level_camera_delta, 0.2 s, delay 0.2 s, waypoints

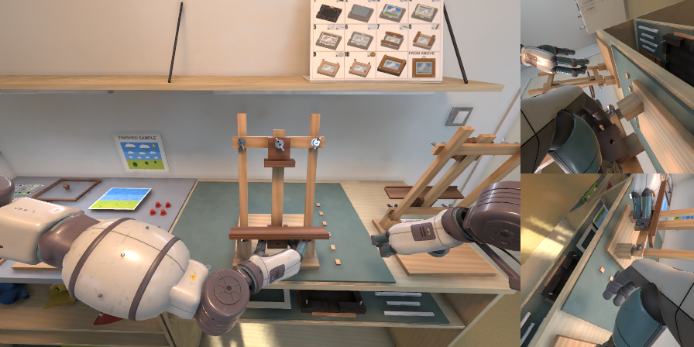R 383 441 369, 43 78 45, -89 31 33, 78, tips 21 9 153, 34 107 155, 9 107 154. L 49 456 415, 0 25 97, -100 0 0, 52, tips 22 -23 153, 34 -95 155, 9 -95 154. Base. Head 0 30. Camera 1443, 0 50 87, 100 0 0

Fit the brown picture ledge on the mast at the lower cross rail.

R501499500t500500500i500500500m500500500 L500502504499500500485t501465491i499518497m499517495 B500500500
